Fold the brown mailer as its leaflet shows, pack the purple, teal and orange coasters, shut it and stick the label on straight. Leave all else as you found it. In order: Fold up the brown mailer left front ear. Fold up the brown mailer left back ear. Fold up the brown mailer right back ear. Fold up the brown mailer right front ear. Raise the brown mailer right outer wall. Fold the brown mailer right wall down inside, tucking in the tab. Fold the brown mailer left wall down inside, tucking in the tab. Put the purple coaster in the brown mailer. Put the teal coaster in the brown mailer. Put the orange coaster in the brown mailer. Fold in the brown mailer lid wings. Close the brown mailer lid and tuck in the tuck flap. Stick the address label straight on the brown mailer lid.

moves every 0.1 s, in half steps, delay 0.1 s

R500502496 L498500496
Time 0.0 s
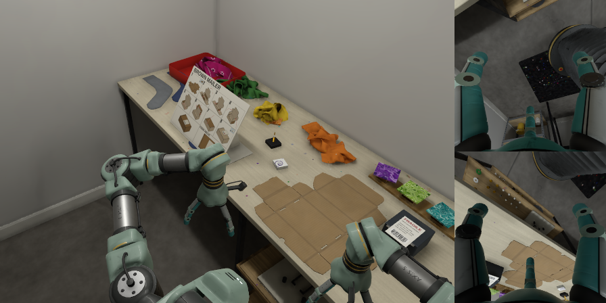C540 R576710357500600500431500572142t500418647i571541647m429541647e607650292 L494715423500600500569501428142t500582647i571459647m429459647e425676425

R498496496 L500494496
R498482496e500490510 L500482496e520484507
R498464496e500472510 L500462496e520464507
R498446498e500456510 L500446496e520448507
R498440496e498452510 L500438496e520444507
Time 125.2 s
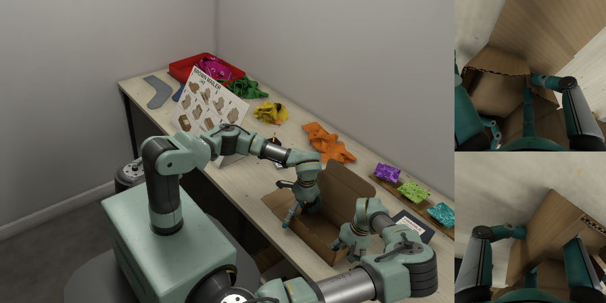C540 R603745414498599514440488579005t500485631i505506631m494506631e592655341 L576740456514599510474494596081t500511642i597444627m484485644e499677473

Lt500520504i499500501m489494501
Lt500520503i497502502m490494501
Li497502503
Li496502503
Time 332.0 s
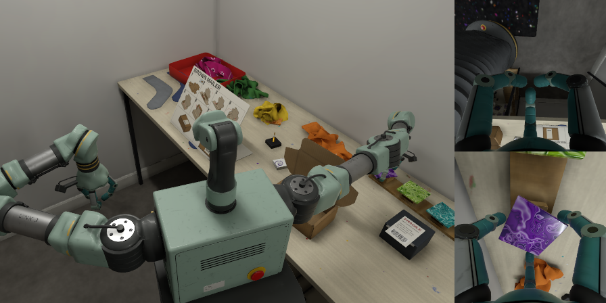C540 R665737509503600503401504483097t500447646i551528647m448528647e622666447 L406707428500600500406500534014t500515633i513493632m487493632e356659376

Rt500504500m498503500
R490494490t500507500
Rt500497500i496498500m504498500
Rt500501500i489494500m511494500
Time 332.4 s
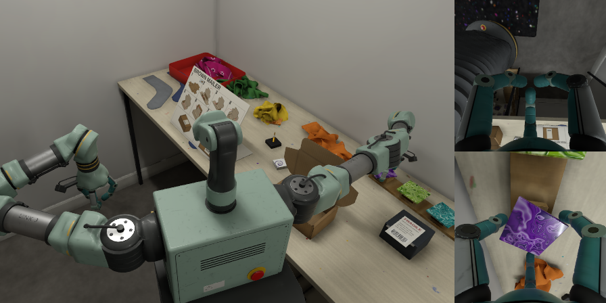C540 R665737509503600503401504483098t500451646i552530647m446531647e622666447 L406707428500600500406500534014t500515633i513493632m487493632e356659376

Rt500506499i482490499m518490499
Rt500510499i481490499m519489499
hold
Rm518492500
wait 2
Rm519493499
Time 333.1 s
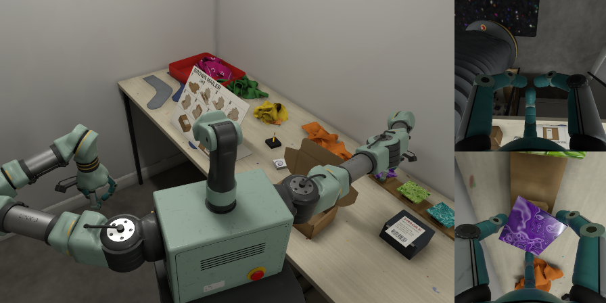C540 R665737509503600503401504483093t500450646i550526647m449527647e622666448 L406707428500600500406500534014t500515633i513493632m487493632e356659376

hold
hold
hold
hold
hold
hold
Ri481494499m519494499
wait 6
R490472488
R488448488
R478418485500496498500
R465400481500490498500
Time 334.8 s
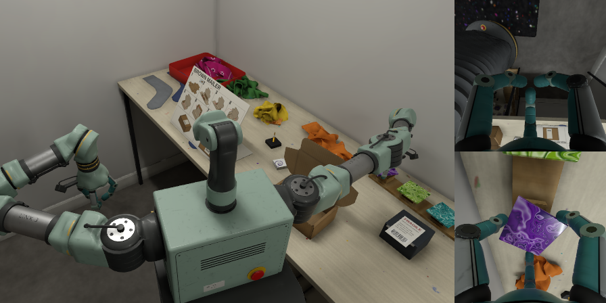C540 R665734509504600503401504483093t500451646i550526647m449528647e623665447 L406707428500600500406500534014t500515633i513493632m487493632e356659376

R451386476498484498500
R441382474496482498500i480494499
R429384474496482498500
R419390473496482500500
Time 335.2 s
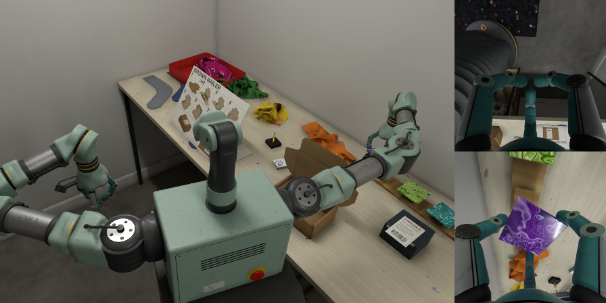C540 R659716507505600503403505476093t500451646i550526647m449528647e628661437 L406707428500600500406500534014t500515633i513493632m487493632e356659376

R411396471496482502500
R407402469496482502500
R403404467496482502500
R403404467496482504500m520494499
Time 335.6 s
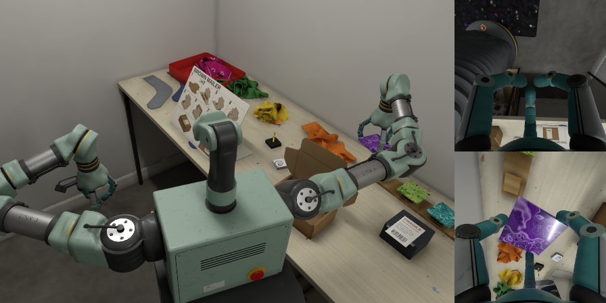C540 R644698503505600503406506466093t500451646i550527647m449528647e630661433 L406707428500600500406500534014t500515633i513493632m487493632e356659376

R405404471498482506500
R407408469494484506500
R415418473504486494500
R415418469498488494500
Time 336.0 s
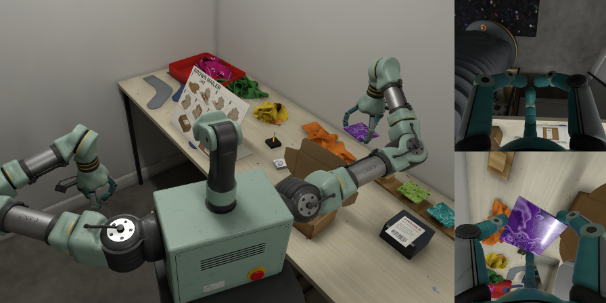C540 R624681499499600501411500454093t500451646i550527647m449528647e630656434 L406707428500600500406500534014t500515633i513493632m487493632e356659376

R399430467498486498500
R377440466492484506500
R365464469496484506500i479494499e475462529
R361482475496484504500
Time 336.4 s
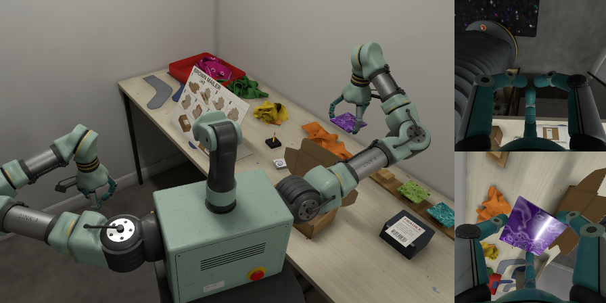C540 R607669496504600503416505446093t500451646i550527647m449528647e627645434 L406707428500600500406500534014t500515633i513493632m487493632e356659376

R365494479500482502500
R367502481500482500500e464482551
R365504481500484500500m520494499
R364504483502484500500
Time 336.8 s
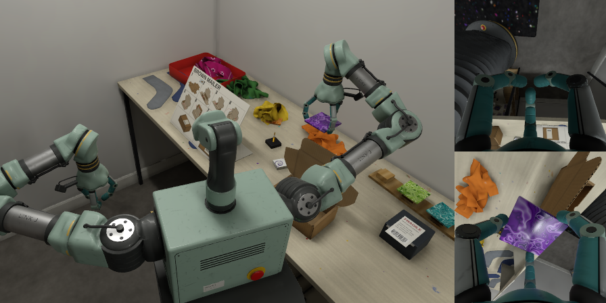C540 R584668492504600502421504439093t500451646i550527647m449528647e623641441 L406707428500600500406500534014t500515633i513493632m487493632e356659376

R362504483502482502500i479494498
R362506483502482502500
R362506483500482502500
R362506483500482502500
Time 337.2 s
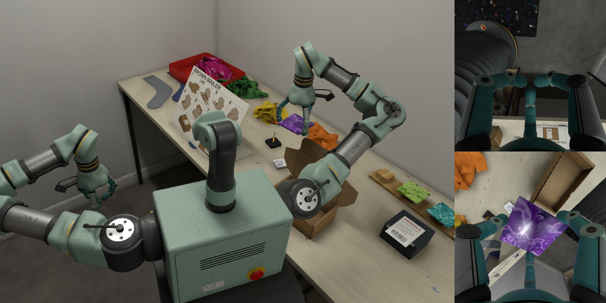C540 R563669490504600504427506432093t500451646i550527647m449528647e614637450 L406707428500600500406500534014t500515633i513493632m487493632e356659376

R362506483500482502500t500507500
R360506483500482502500
R361506481500484500500
R365506481502484500500
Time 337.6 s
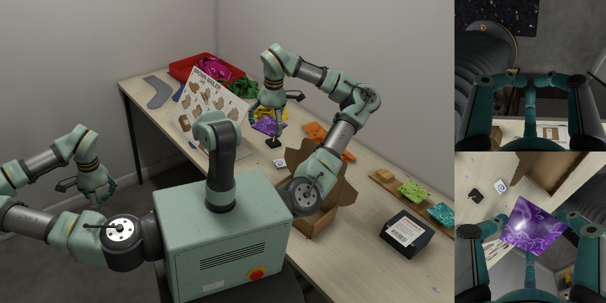C540 R537670488505600504435506424093t500451647i550527647m449528647e600633463 L406707428500600500406500534014t500515633i513493632m487493632e356659376

R400504485502488500500
R446502490
hold
hold
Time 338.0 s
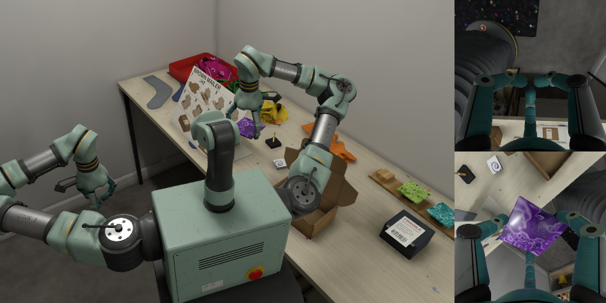C540 R521671486505600505440507420093t500451647i550527647m449528647e585631471 L405707428500600500406500534014t500515633i513493632m487493632e356659376

hold
Rt500506499
B494498494
B481493482
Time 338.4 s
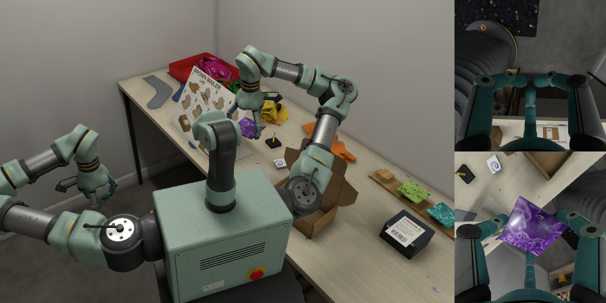C540 R522671486504600505440507420093t500451647i550527647m449528647e585631471 L406707428500600500406500534014t500515633i513493632m487493632e356659376

Ri478495498 B465488468
B452485457
Ri479495498 B446483451
Rm520495499 B446483452
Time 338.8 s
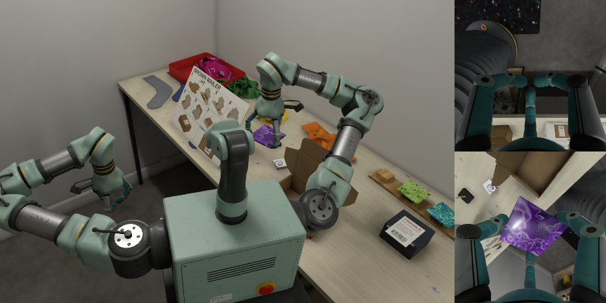C540 R542672472505600505433507426093t500451647i549528647m449528647e601631454 L421707425500600500410500543014t500515633i513493632m487493632e365659378

B454485460
B467489471
B485495485
hold
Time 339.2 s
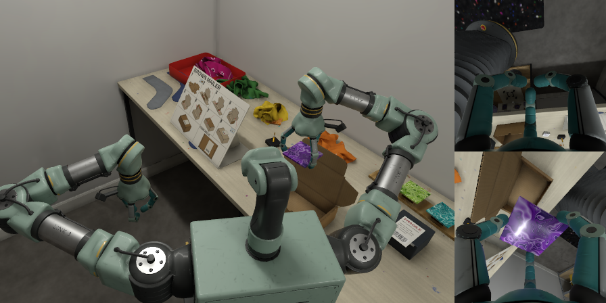C540 R563671451505600505426507434093t500451647i550528647m449529647e620631427 L438706417500600501414499552014t500515633i513493632m487493632e378659377

R494502506498500500500
Rm521495499
hold
hold
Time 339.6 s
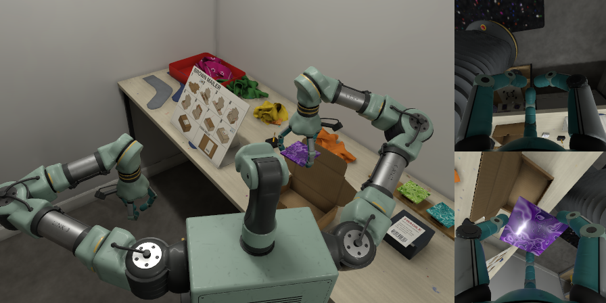C540 R561672454506600503426506434093t500451647i550528647m449529647e621631426 L436708420501600500414501552014t500515633i513493632m487493632e379659377

hold
hold
hold
hold
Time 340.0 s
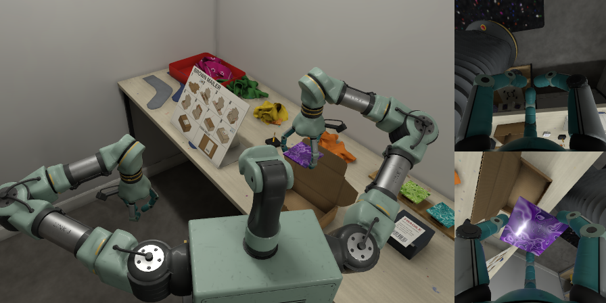C540 R563671452505600504425506434093t500452646i550528647m449529647e622631425 L438707418500600500415500552014t500515633i513493632m487493632e379659377

hold
hold
R504544496
R508592500502500498500
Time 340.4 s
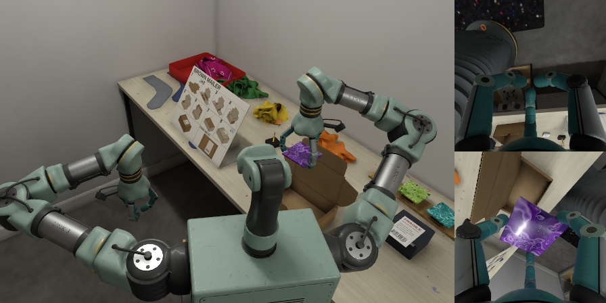C540 R563671452505600504425506434093t500452646i550528647m449529647e622631425 L438707419500600500414500552014t500515633i513493632m487493632e379659377

R510632502m520495499
R510636502t500505500
R510634502502500500500
R510632500
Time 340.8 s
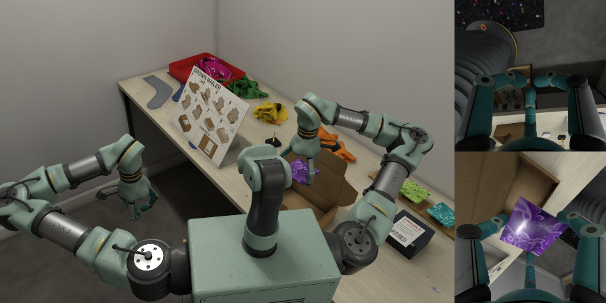C540 R565693453506600505426508434093t500451647i550528647m449529647e625643428 L438707419500600500414500552014t500515633i513493632m487493632e379659377

R512630502
R514626504502500498500
R518618511
R520608515502500500500
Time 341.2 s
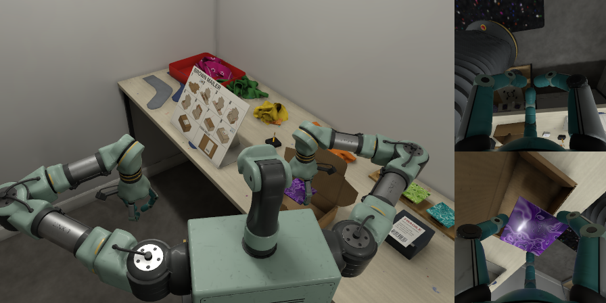C540 R567717455507600506426509434093t500451647i550528647m449529647e629658428 L438707419500600500414500552014t500515633i513493632m487493632e379659377

R516598513500500502500
R510588506
R504576502498500502500
R502566500
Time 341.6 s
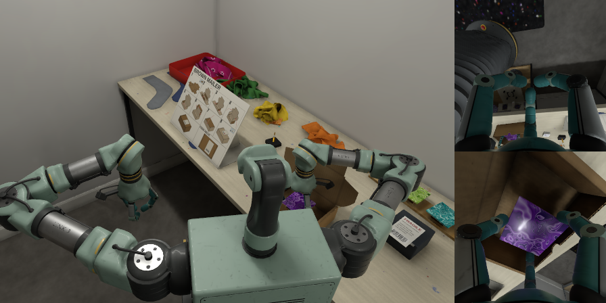C540 R570734457506600505426508434093t500451647i550528647m449529647e631668426 L438707419500600500414500552014t500515633i513493632m487493632e379659377

R500554500498500504500
R500542500
R500524498
Ri478495498
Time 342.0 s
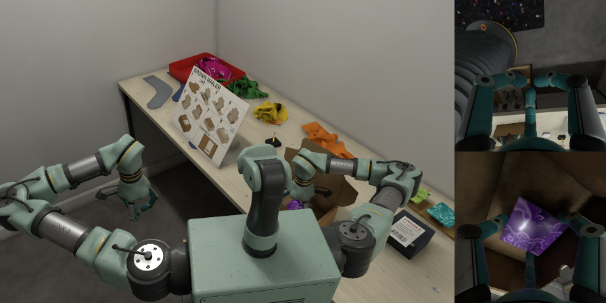C540 R571744457504600504426506433093t500451647i550528647m449529647e631675426 L438707419500600500414500552014t500515633i513493632m487493632e379659377

Ri479496499
hold
hold
Rt500487499i507504499m494504499
Rt500488499i509505499m492505499
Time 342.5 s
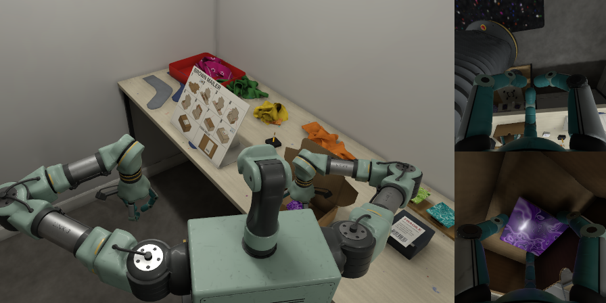C540 R571744457504600504426505433094t500451647i550528647m449529647e631675425 L438707419500600500414500552014t500515633i513493632m487493632e379659377

Rt500488499m491505499
Rt500496500i509505499m492504499
Rt500501501i506504499
Rt500503501i504502500m498501501
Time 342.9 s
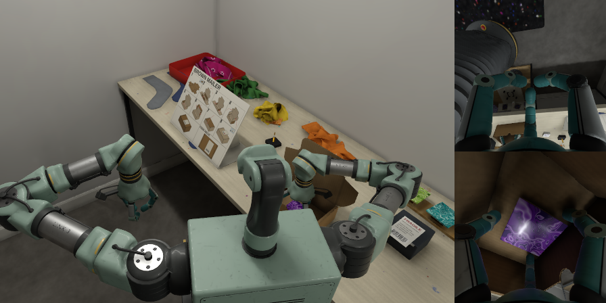C540 R571744457504600504426505433114t500439646i557532646m441534646e631675425 L438707419500600500414500552014t500515633i513493632m487493632e379659377

Ri500500501m502499501
Ri498499501m506497502
Rt500501500i497498501m509495502
Rt500502500i494497502m509496502
Ri493496502m509496502
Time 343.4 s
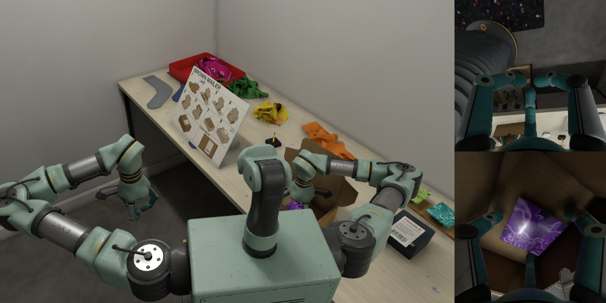C540 R571744457504600504426505433114t500442647i560534646m441534647e631675425 L438707419500600500415500552014t500515633i513493632m487493632e379659377

Ri493496502m507496501
Rm505498500
R500498498t500491499i500501499m498501498
R498476496502502498500t500491500
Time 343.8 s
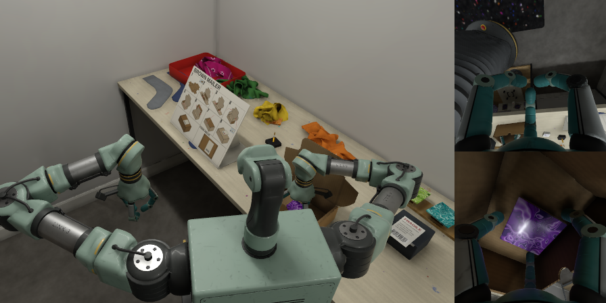C540 R571744457504600504426505433106t500444647i556532648m446531648e631675425 L438707419500600500414500552014t500515633i513493632m487493632e379659377

R494448492504502496500m496502499
R488416488m498501500
R485398483504500496500
R485384473
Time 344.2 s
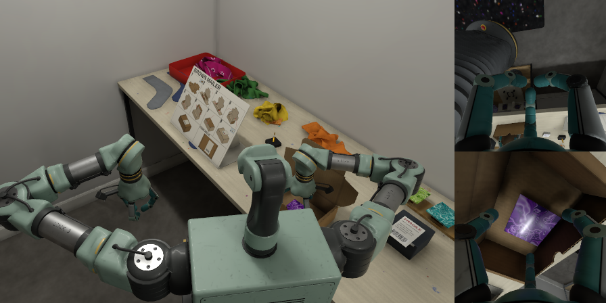C540 R570737457505600505425507434115t500435647i557532647m443533646e631671426 L438707419500600500415500552014t500515633i513493632m487493632e379659377

R487378464500500498500m501500500
R496378450496500500500e508432490
R506382440496502502500
R530396429496504504500
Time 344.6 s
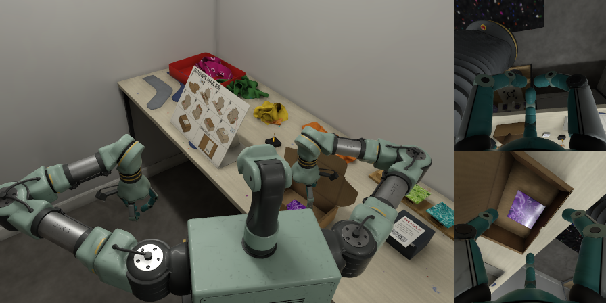C540 R569714450506600506425508434115t500435647i557533646m443533647e631660426 L438707419500600500414500552014t500515633i513493632m487493632e379659377

R553410420496506504500
R571422414494508506500
R579430413494508506500
R587436417494508504500
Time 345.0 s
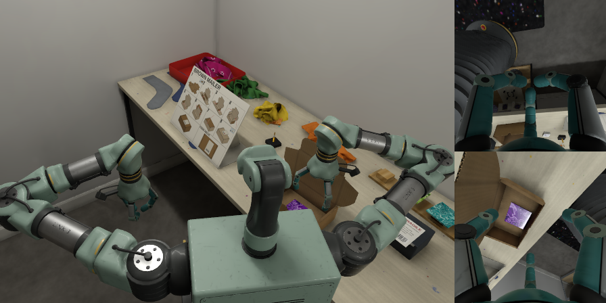C540 R578698437503600503422504437115t500435647i557533646m444533647e640652416 L438707419500600500414500552014t500515633i513493632m487493632e379659377

R595444425496508504500
R608454442496508502500
R619468460498508502500
R629482480498508500500
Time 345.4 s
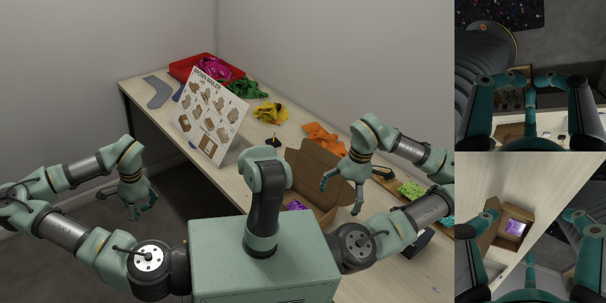C540 R596689424500600501419501441115t500435647i557533646m444533647e652652396 L438707419500600500414500552014t500515633i513493632m487493632e379659377

R632494496498508500500
R634502507
R634506513498506498500
R634514517500506498500
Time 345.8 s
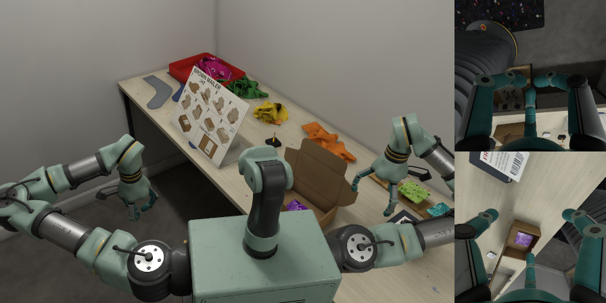C540 R616687424499600501417499444115t500435647i557533646m444533647e659660378 L438707419500600500414500552014t500515633i513493632m487493632e379659377

R633522523500506498500e508514454 Le509500518
R631532528500506496500e505502464 Le507500518
R627540532
R623548538500504496500
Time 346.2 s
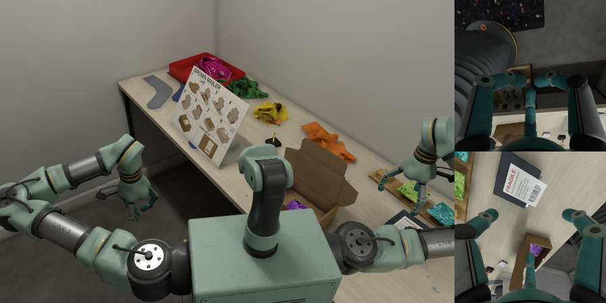C540 R639691428498600500415499447115t500435647i557533646m444533647e661664368 L438707419500600500414500552014t500515633i513493632m487493632e379659377

R621554542
R619556544500504496500
R619556544 L498500498
R617556542502504496500
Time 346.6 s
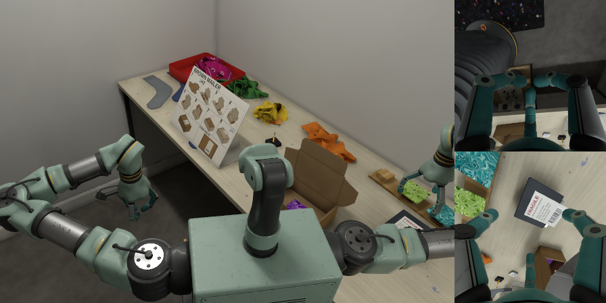C540 R662701436499600500414499449115t500435647i557533646m444533647e661664367 L438707419500600500414500552014t500515633i513493632m487493632e379659377

R619556542
R617556542502504496500
R615556542e479496599
R595548533500504496500e475500601
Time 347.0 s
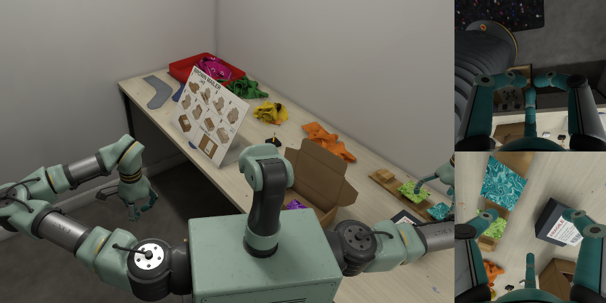C540 R683711444499600500413499450115t500435647i557533646m444533647e660663375 L438707419500600500414500552014t500515633i513493632m487493632e379659377

R575536525e473502597
R557526516e469500595
R550524514500500498500e460502607
R534518507
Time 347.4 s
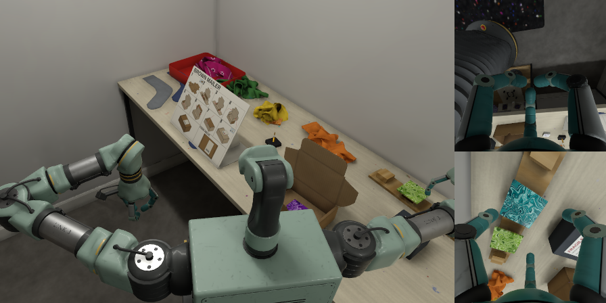C540 R697718449499600500413499452115t500435647i557533646m444533647e657663388 L438707419500600500415500552014t500515633i513493632m487493632e379660377

hold
hold
hold
hold
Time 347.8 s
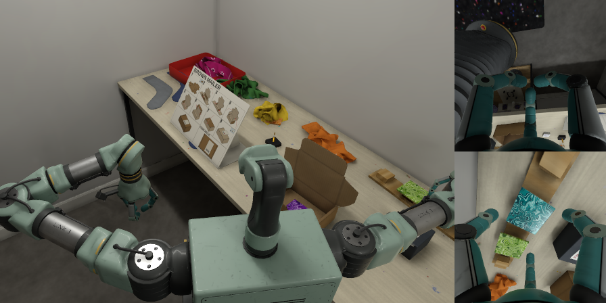C540 R701720451499600500413499451115t500435647i557533646m444533647e653663396 L438707419500600500415500552014t500515633i513493632m487493632e379660377

R498528492500502498500
R502556494
R502576494
R496570494
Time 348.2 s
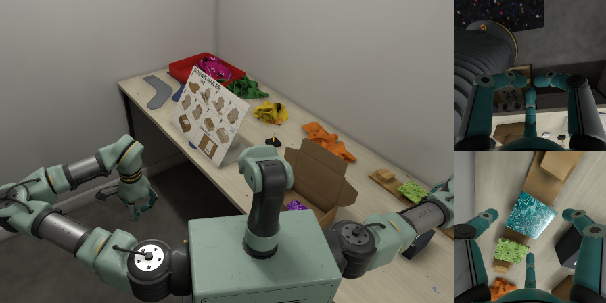C540 R702726451500600500412499452115t500435647i557533646m444533647e653665397 L438707419500600500414500552014t500515633i513493632m487493632e379660377

R492556492
R488540490
R488522490
hold
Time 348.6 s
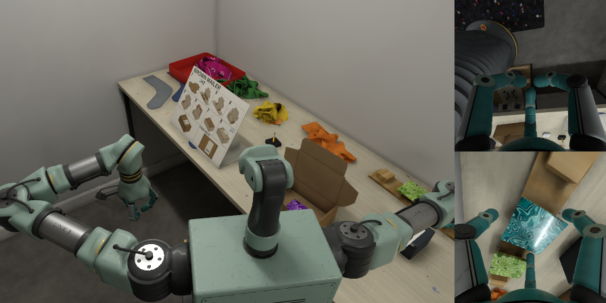C540 R703736451500600500412499452115t500435647i557533646m444533647e651670401 L438707419500600500414500552014t500515633i513493632m487493632e379660377

hold
hold
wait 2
R486496490
R486494492
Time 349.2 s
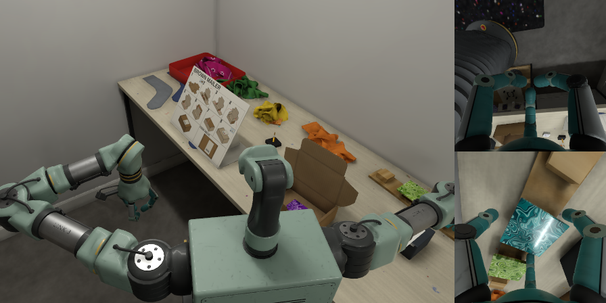C540 R703737451500600500412500452115t500435647i557533646m444533647e651671401 L438707419500600500414500552014t500515633i513493632m487493632e379660377

hold
R486496492
hold
hold
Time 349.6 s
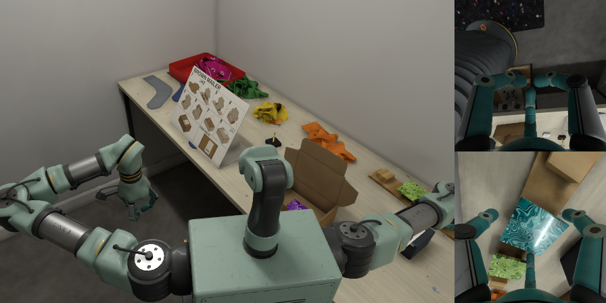C540 R703737451500600500412500452115t500435647i557533646m444533647e651670401 L438707419500600500414500552014t500515633i513493632m487493632e379660377

hold
Rt500508500i492496500m507495500
Rt500512500i489494500m510494500
Ri489494500m510494500
Rt500507499i500500501m500501500
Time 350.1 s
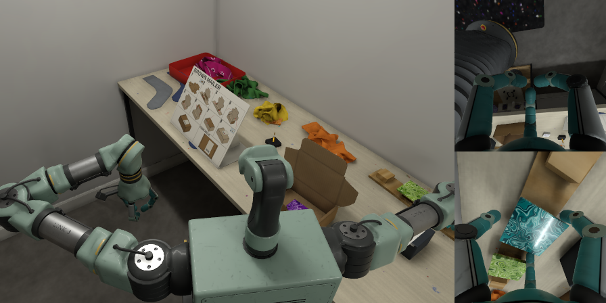C540 R703737451500600500412500452108t500438647i553531646m447531647e651670400 L438707419500600500414500552014t500515633i513493632m487493632e379660377

Ri500501500m499502500
Rt500504500
Rt500505500i500501500m500501500
Rt500495500i498500500m502499500
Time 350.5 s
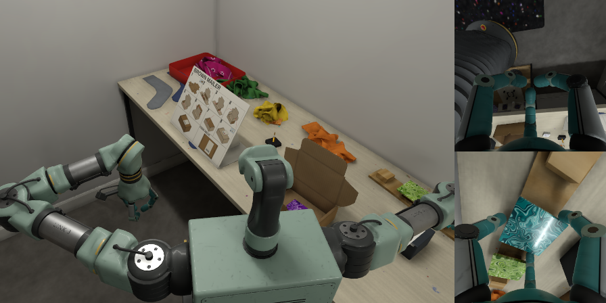C540 R703737451500600500412500452099t500448646i552529647m447530646e651670400 L438707419500600500414500552014t500515633i513493632m487493632e379660377

Rt500498500i493497500m508496500
Rt500503500i486492500m515492500
Rt500512499i480489499m520489499
hold
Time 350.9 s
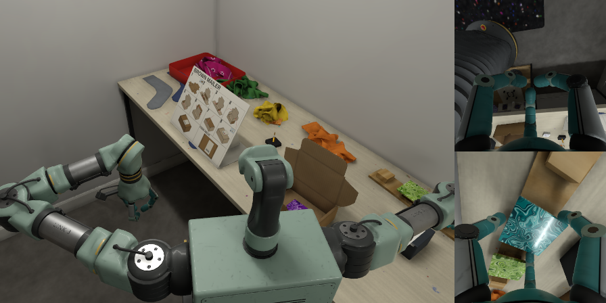C540 R703737451500600500412500452096t500448646i551528646m449528646e651670400 L438707419500600500414500552014t500515633i513493632m487493632e379660377

hold
hold
hold
Ri481493499m519493499
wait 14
R488474490i480494499m520494499
R486450490502500498500
R480418491502498498500
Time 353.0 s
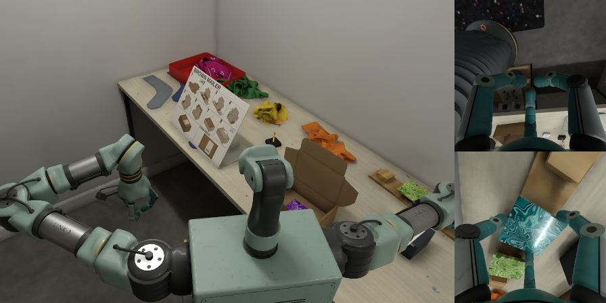C540 R703735451500600500412500452093t500450646i550527647m450527646e651670400 L438707419500600500414500552014t500515633i513493632m487493632e379660377

R470402489
R456390487500496500500
R441390482500496502500
R421404473500496502500
